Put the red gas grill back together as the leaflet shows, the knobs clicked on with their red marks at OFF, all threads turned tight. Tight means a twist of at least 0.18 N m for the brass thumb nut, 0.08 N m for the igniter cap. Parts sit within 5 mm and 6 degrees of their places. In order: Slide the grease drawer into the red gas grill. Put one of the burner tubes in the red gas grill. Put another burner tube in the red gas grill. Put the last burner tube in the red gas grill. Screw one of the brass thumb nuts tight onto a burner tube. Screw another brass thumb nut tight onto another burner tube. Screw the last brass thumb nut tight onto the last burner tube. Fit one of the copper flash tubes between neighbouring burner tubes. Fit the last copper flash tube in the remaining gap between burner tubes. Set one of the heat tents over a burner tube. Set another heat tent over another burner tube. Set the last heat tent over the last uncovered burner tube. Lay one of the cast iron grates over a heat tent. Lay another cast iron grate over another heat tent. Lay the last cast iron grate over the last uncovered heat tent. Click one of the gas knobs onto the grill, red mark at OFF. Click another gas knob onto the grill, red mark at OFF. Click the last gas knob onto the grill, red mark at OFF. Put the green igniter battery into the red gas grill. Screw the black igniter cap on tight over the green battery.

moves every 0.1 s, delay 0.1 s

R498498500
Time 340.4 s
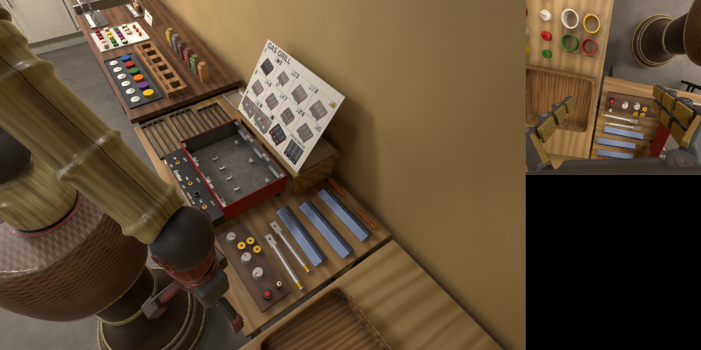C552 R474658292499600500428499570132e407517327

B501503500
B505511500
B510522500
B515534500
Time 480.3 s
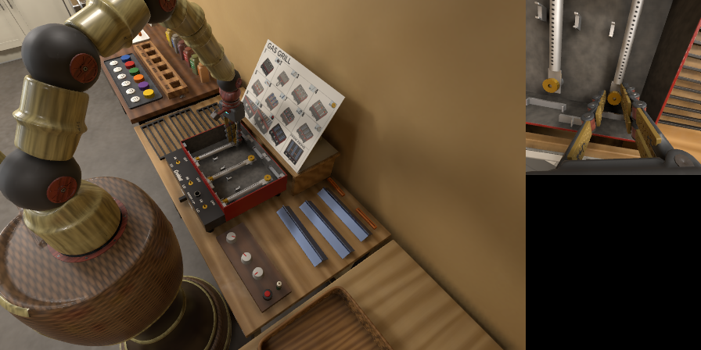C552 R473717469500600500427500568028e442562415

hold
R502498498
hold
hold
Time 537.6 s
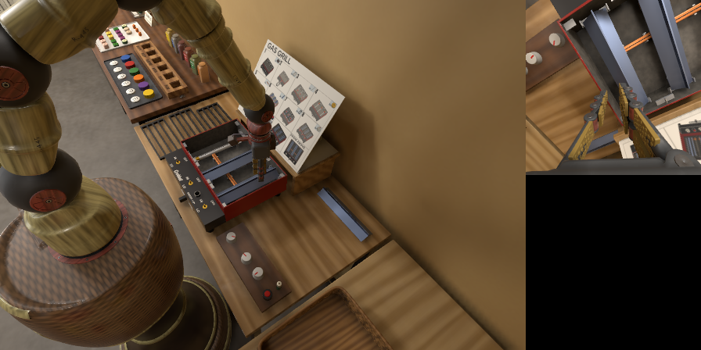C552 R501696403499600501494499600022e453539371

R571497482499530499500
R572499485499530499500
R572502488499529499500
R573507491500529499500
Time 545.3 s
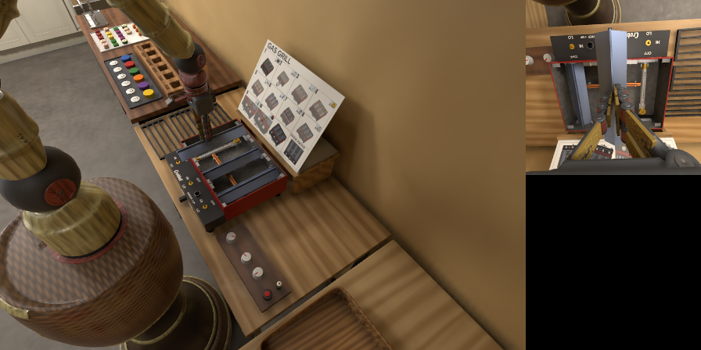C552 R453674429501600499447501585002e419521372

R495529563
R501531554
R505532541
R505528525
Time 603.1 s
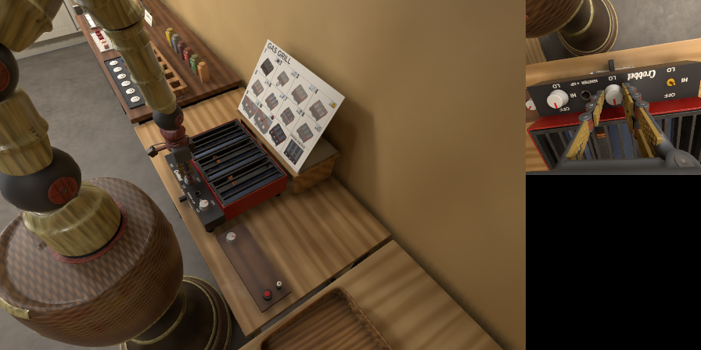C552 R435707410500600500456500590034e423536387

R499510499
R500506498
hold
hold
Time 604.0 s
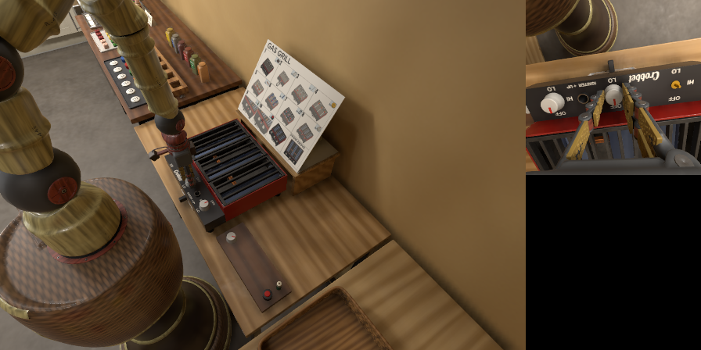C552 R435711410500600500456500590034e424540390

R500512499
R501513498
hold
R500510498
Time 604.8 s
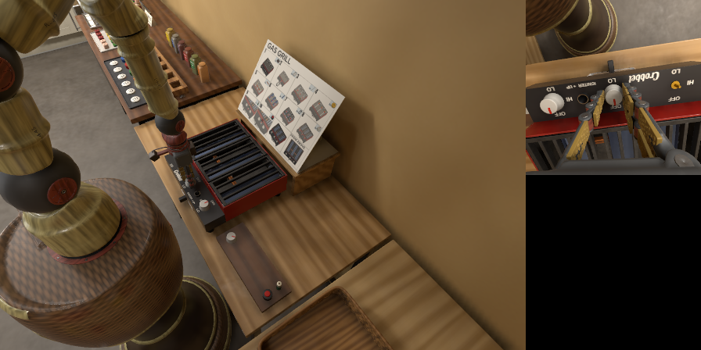C552 R434711410499600501456499590034e424540390

R500497499
hold
hold
R501497499500500500512
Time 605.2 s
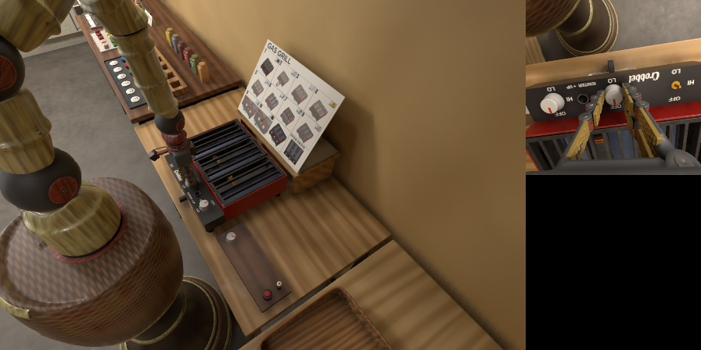C552 R434711410500600500456500590034e424540390

hold
hold
hold
hold
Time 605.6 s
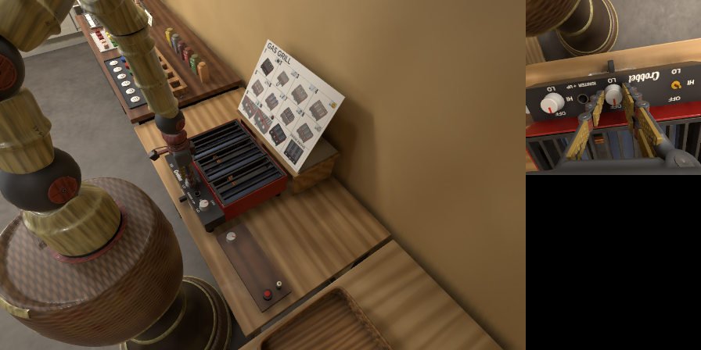C552 R435711410500600500456500590037e424540390

hold
R499499498
hold
hold
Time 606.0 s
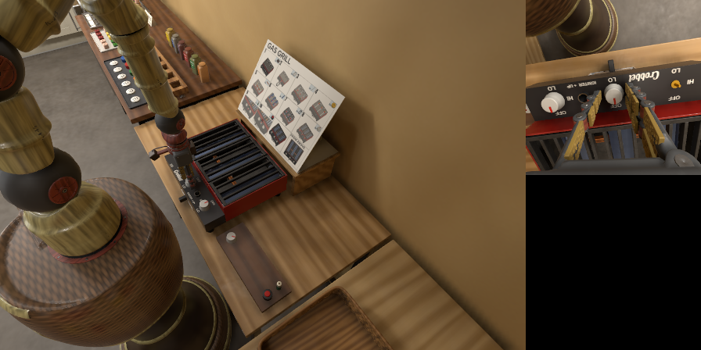C552 R435711410500600500456500590046e424539390

hold
R500486499
R501472498
R502460497500503500500
R504458490500506500504
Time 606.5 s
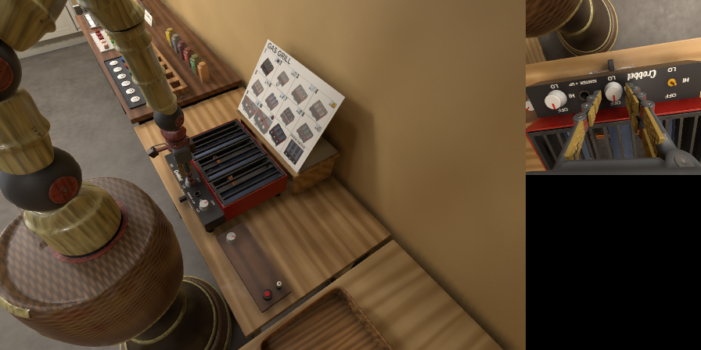C552 R435706410500600500456500590046e422535387

R516459479500509500500
R528463464500511500500
R540472450499514500500
R547481441499516500500
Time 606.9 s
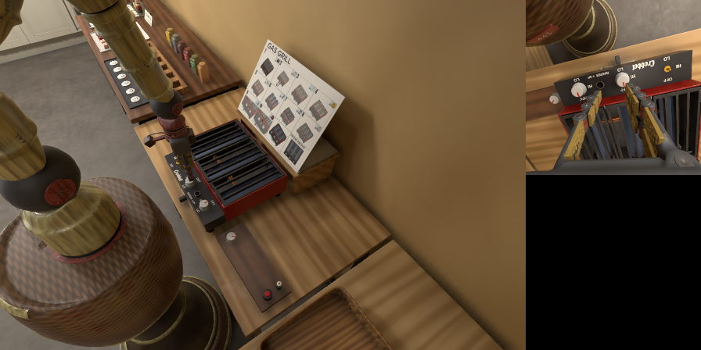C552 R440691403500600501466499594046e420524371

R550492437499517500500
R550501436499518500500
R547513439498517499500
R542524445498516499500
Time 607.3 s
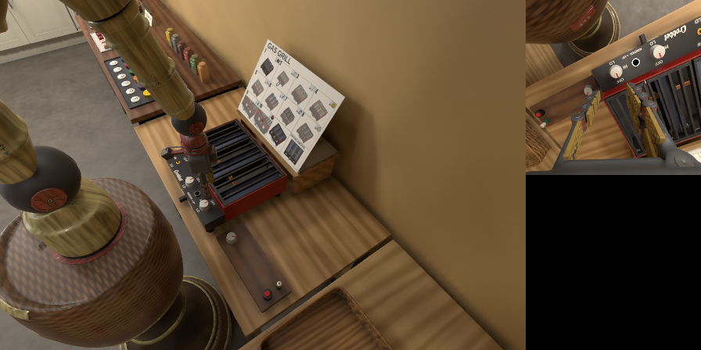C552 R459686381499600502488498599050e427521356

R530535459498513499500
R519542474498511499500
R508549487498508499500
R502551495499506499500
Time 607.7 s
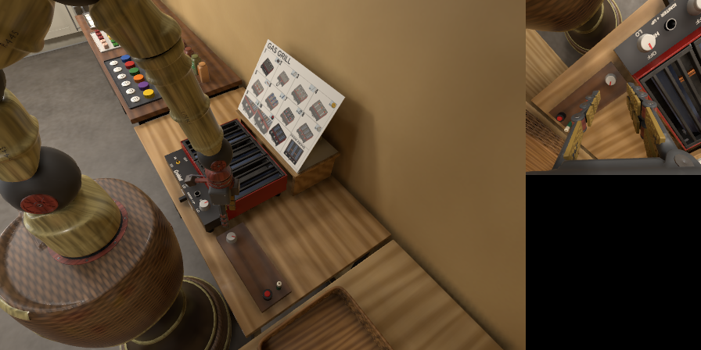C552 R473699364499600501506499600050e444530353

R498544498499504499500
R498533499
R498517499
R498506499
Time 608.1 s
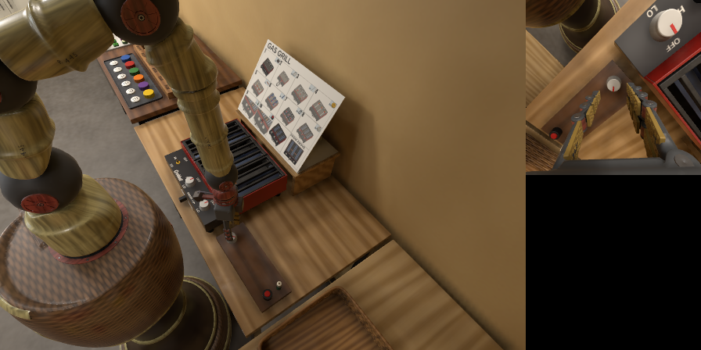C552 R474717363499600499513501599050e457544357

hold
hold
hold
hold
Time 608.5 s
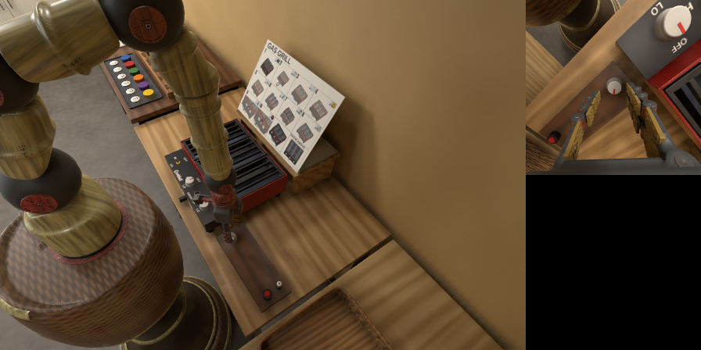C552 R473718363500600500513500599050e458546357

hold
R499499501
hold
hold
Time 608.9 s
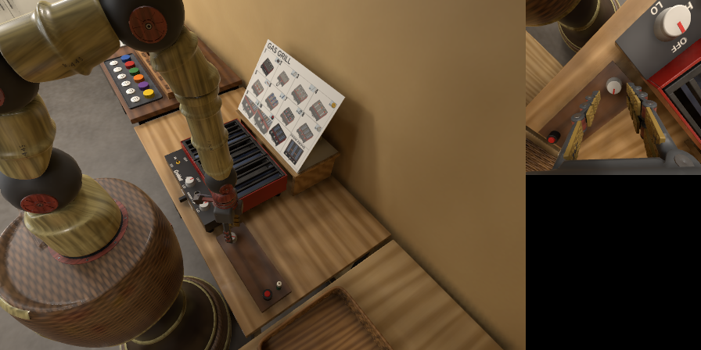C552 R474719363500600499513501599050e458546358

R499498500
hold
hold
R497505500
R496511501
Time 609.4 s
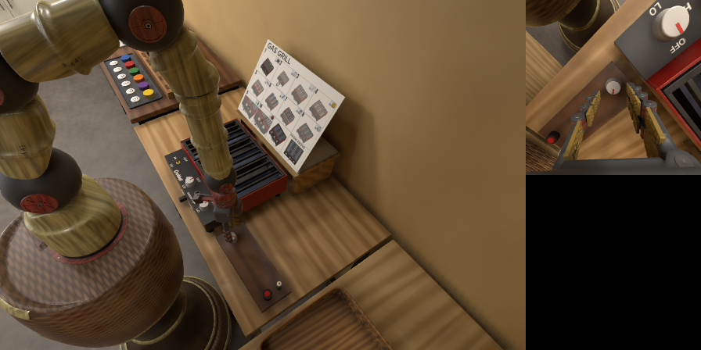C552 R473719364500600499513501599050e458546358

R496516500
R498516500
R499515499
R499512499
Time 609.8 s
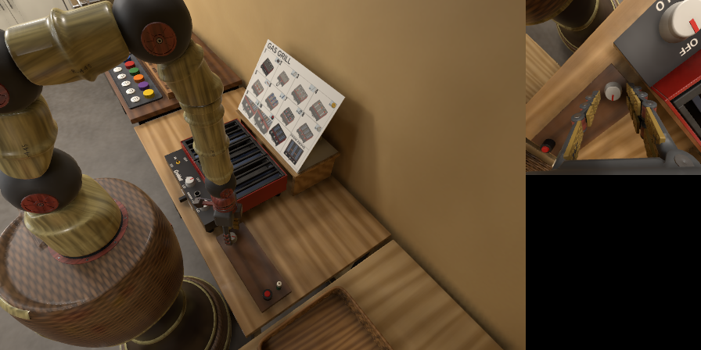C552 R473725364500600499513501599050e460551359

R499507499
R499504500501500499474
R499501500
Re479506493
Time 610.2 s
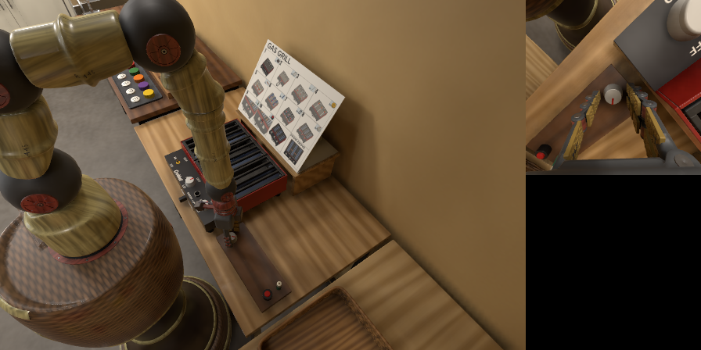C552 R473729364500600500513500599050e460555359

R500498500500500500500
Re473506492
Re473506492
Re473505492
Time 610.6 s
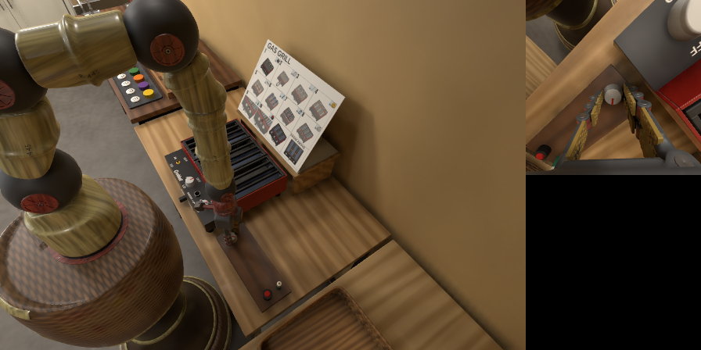C552 R473729364500600500513500599035e461556359

Re473505492
Re473505492
Re473505492
Re473505492
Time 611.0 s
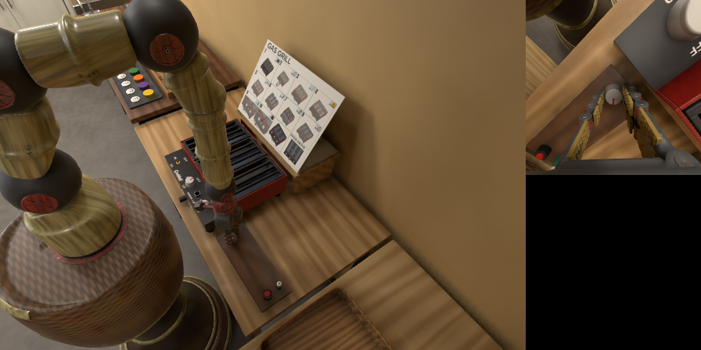C552 R473729364500600500513500599033e461555359

Re473505492
Re473505492
Re473505492
Re473505492
Re473505492
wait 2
R499484499500498500500
R499467499500496500500
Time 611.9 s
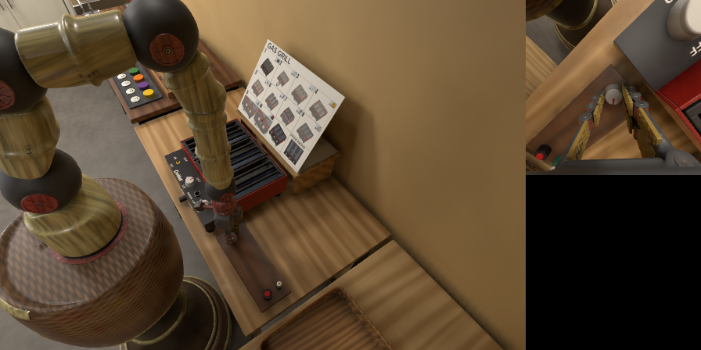C552 R473728364500600500512500599033e461555359

R500448500500493500500e474456492
R498441500500491501500e460452486
R496443504500490500500
R492452509500490500500
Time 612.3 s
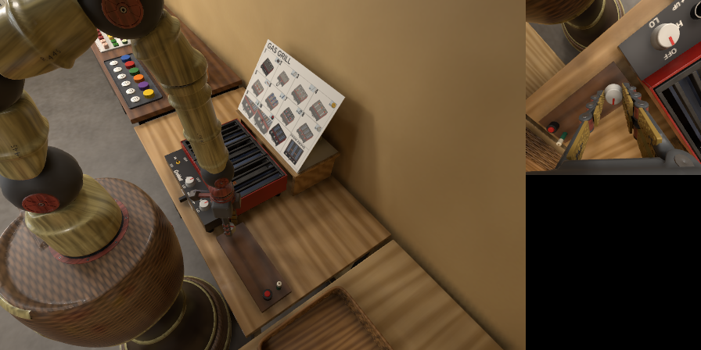C552 R473709364500600500502500600033e452540356

R482465523500489501500
R474473539500488501500
R462483553500485501500
R455490561500483500500
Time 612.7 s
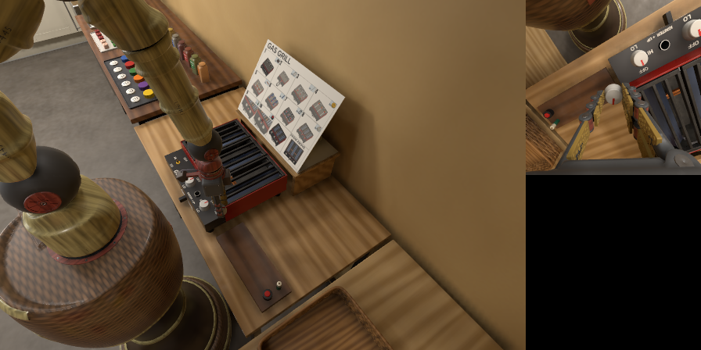C552 R465696374501600499487501599033e437528357

R451497564501481501500
R450502565502481501500
R451505565502482502500
R451507564502482502500
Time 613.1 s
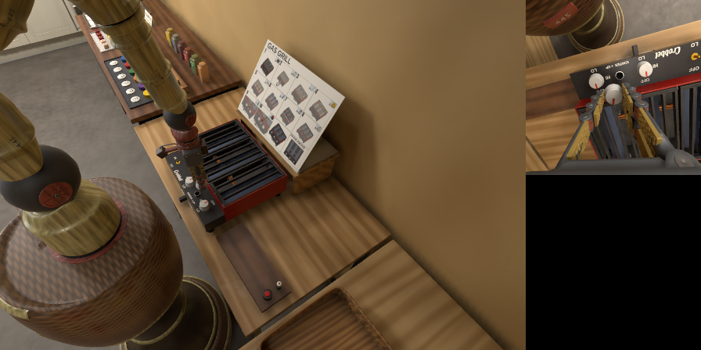C552 R446696399502600499463502593033e425527370

R452508563501483502500
R453510562501485502500
R458510556502488501500
R464512546502490501500
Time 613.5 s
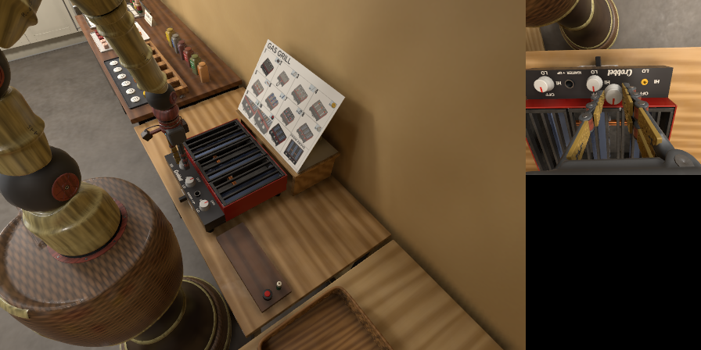C552 R428700424501600499444502583033e415532386

R475512531502493501500
R485511518501496502500
R493506508
R498502502501499501500
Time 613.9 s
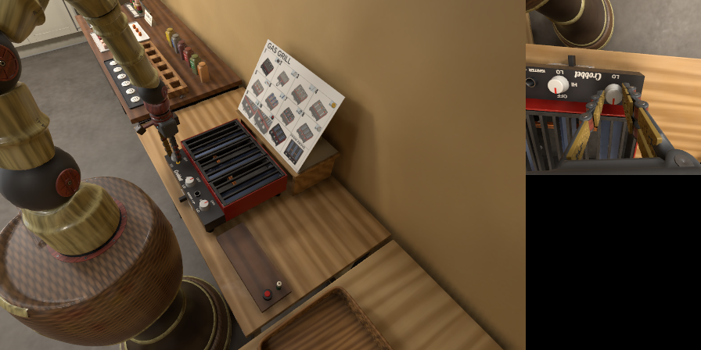C552 R419705436500600499437501577033e410538396

hold
hold
hold
hold
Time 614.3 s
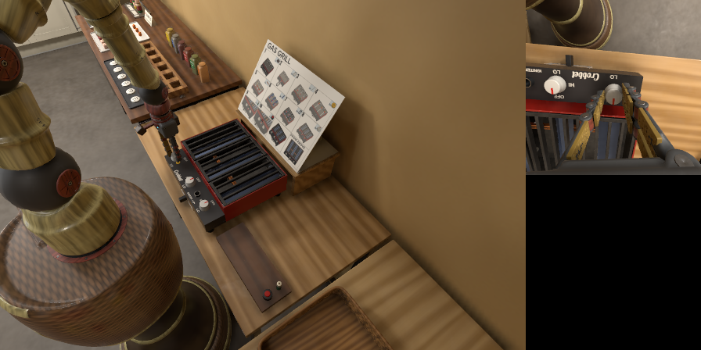C552 R419705436500600500436500577033e410539397

hold
R500498498
hold
hold
R500498498
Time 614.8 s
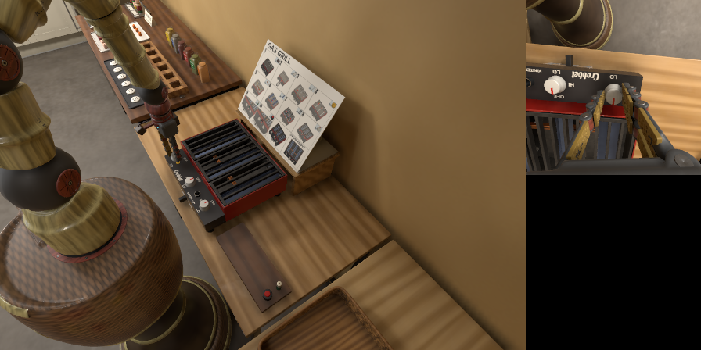C552 R419705436500600500436500577033e410539397

hold
hold
R501501498500501500500
R502503497500502500500
R502505497500502500500
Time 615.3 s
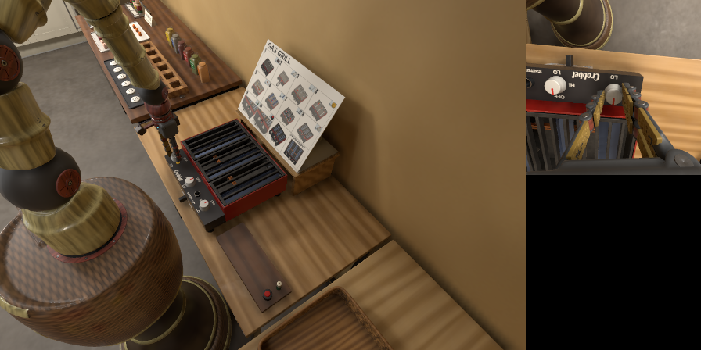C552 R419705436500600500437500578033e410539397

R501506498
R500509499
R499511499
R500509499
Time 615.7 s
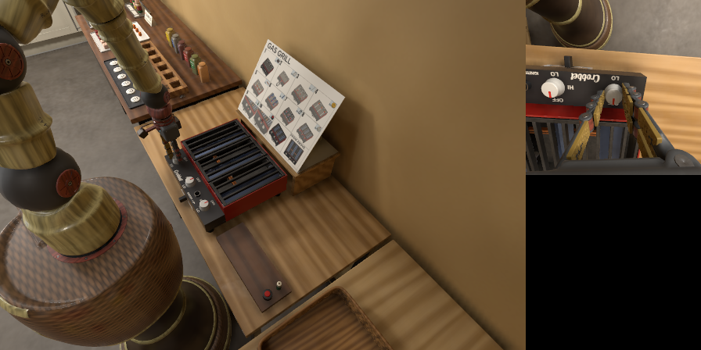C552 R419709436500600500438500578033e410541399

R500507498
hold
hold
R500505499
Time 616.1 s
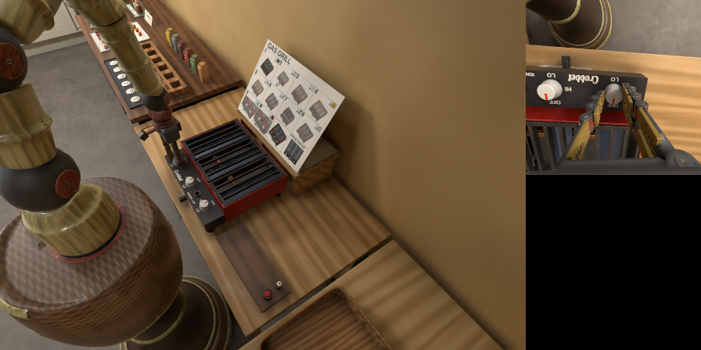C552 R419711436500600501438499578033e411543401

R500508499
R500510499
R501512499
R501513499
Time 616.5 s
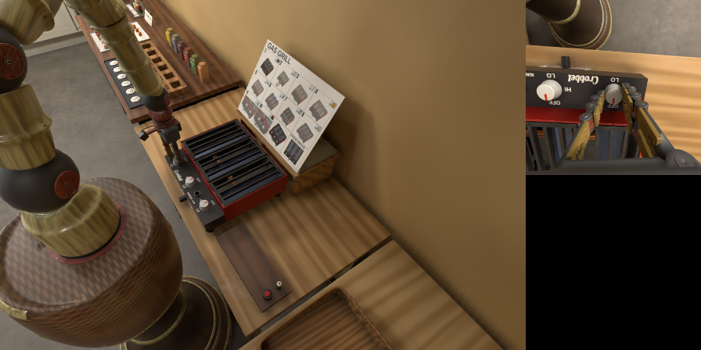C552 R419711436500600500438499578033e411543401

hold
R501510499500500499500
R501505499
R501502499
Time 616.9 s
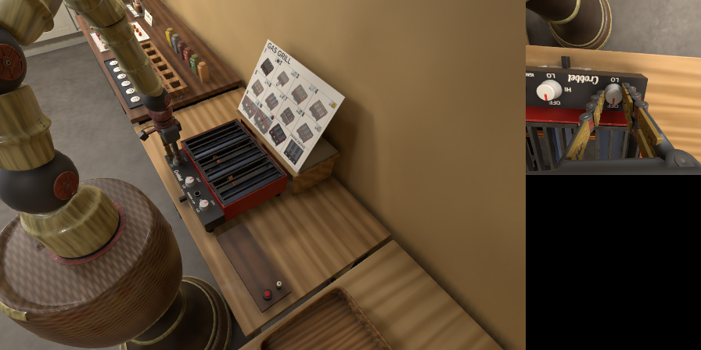C552 R419711436500600500438499578033e411544401

R501499499
R501498499
R501497499
hold
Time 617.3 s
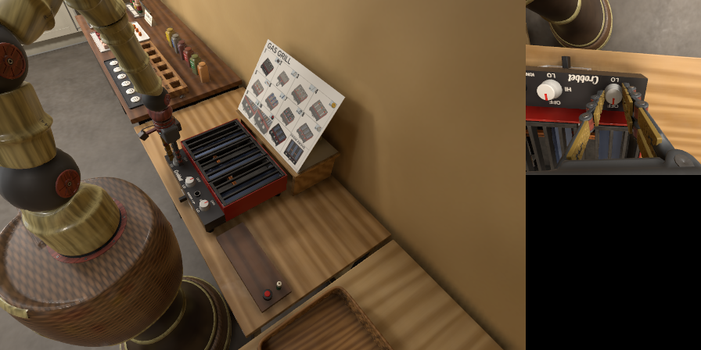C552 R419711436500600500438500578033e411543401

hold
R501497499500500500513
hold
hold
hold
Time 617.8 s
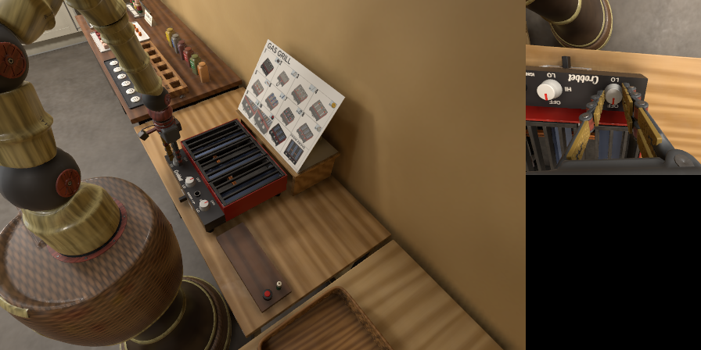C552 R419711436500600500438500578032e411543401

hold
hold
hold
hold
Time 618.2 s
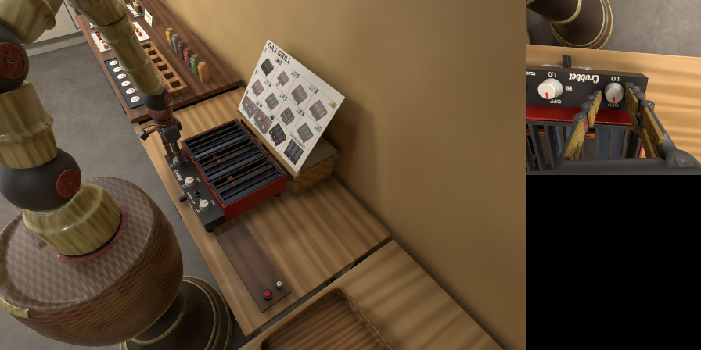C552 R419710436500600500438500578046e411543400

hold
hold
R500486498
R500474497
R502464496
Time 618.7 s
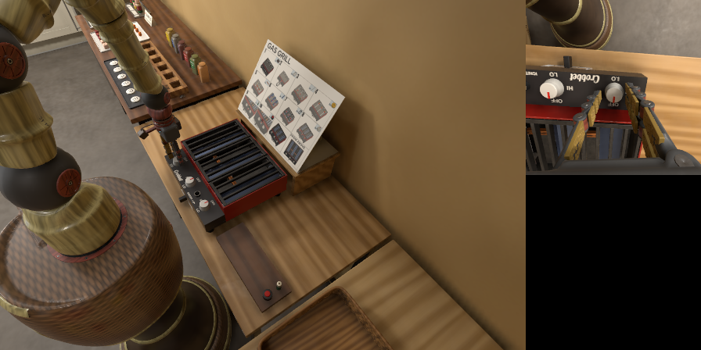C552 R419708436500600500438500578046e411542400

R506464490500500500482
R516468479
R526475467
R537485452500501500500
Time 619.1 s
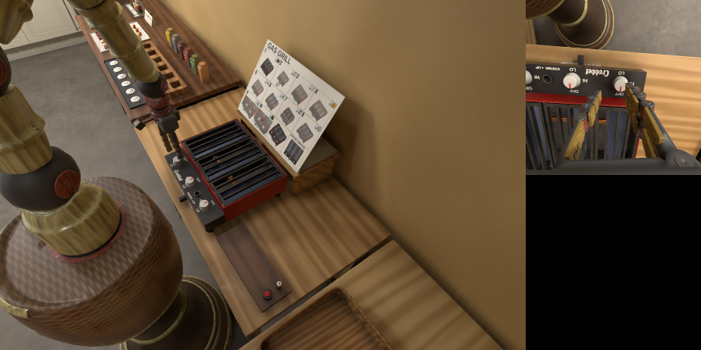C552 R423695430500600500438500578046e410531389

R544492443
R548499437499502499500
R548502437
R548506437499502499500
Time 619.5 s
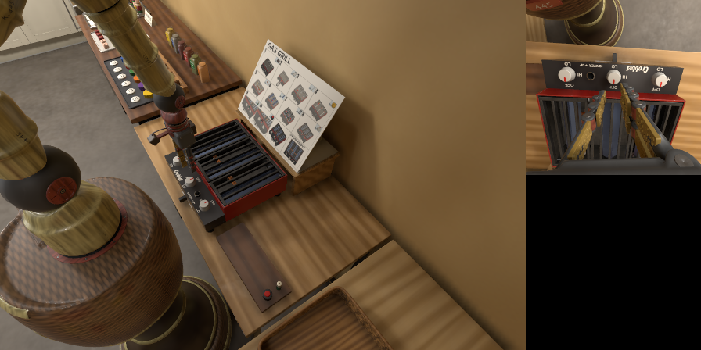C552 R441692409499600501439498579028e418526376

R548508437499503499500
R548510436498503498500
R548511436498503498500
R548512436498503498500
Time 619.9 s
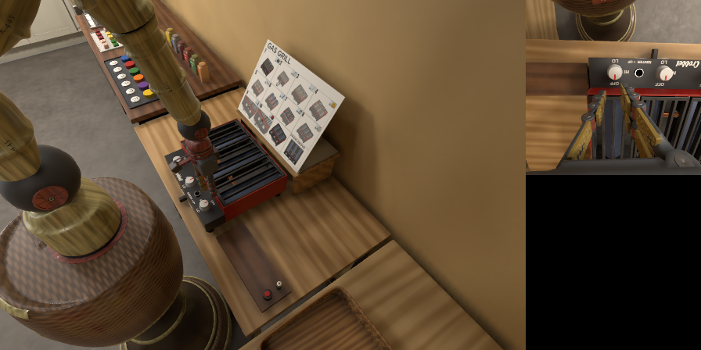C552 R460696385499600501442498581028e431527365

R548512436499503499500
R548512436498503499500
R547512436498503499500
R547513437
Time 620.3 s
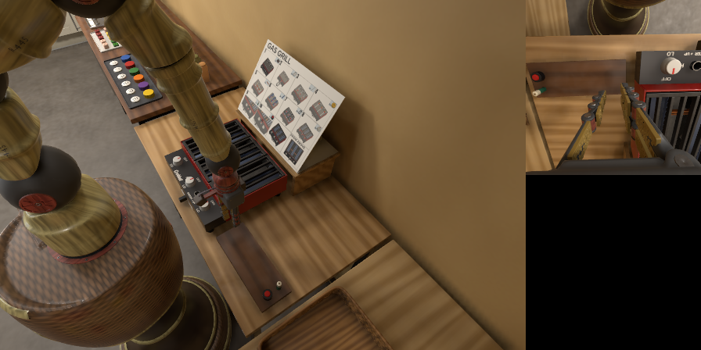C552 R479701361499600502445498584028e446532352

R547514437498502499500
R546515438
R545515440
R540515447
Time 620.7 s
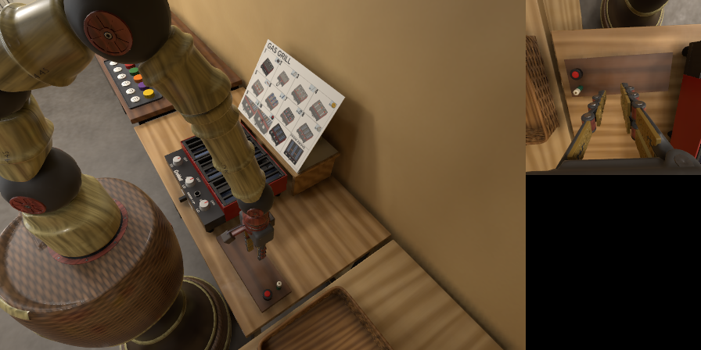C552 R498707337499600501447498585028e459539337

R532515456
R522514469
R514511480
R506506491
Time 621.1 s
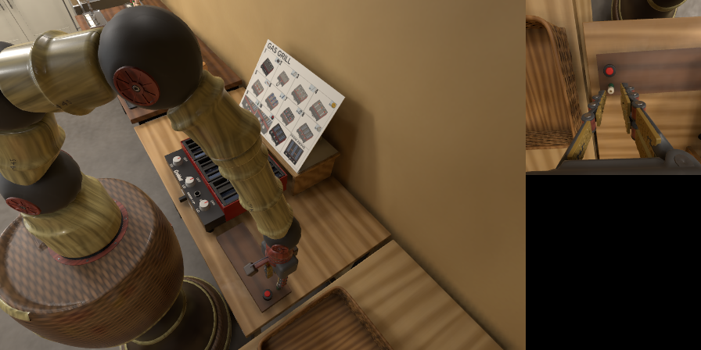C552 R510713322499600501447499585028e468547327

R502502497
hold
hold
hold
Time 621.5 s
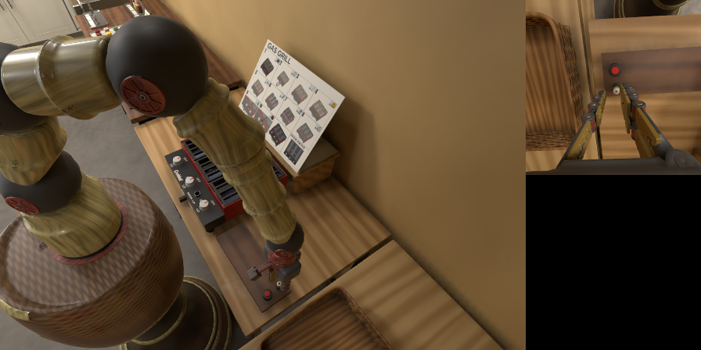C552 R511714320500600500447500585028e469549325

hold
hold
R498499501
R497498501
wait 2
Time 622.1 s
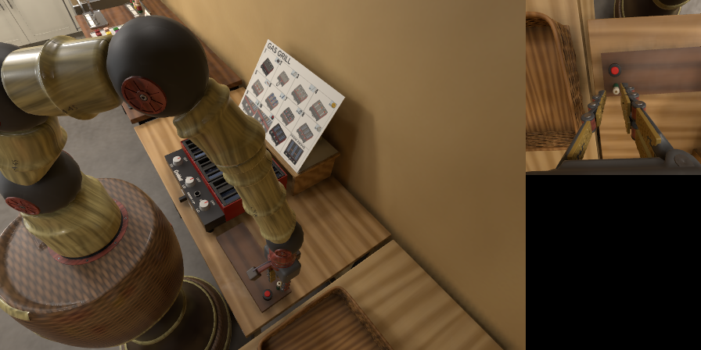C552 R511714321500600500447500585028e469549325

hold
R500501503
R500503506500501500500
R500505506
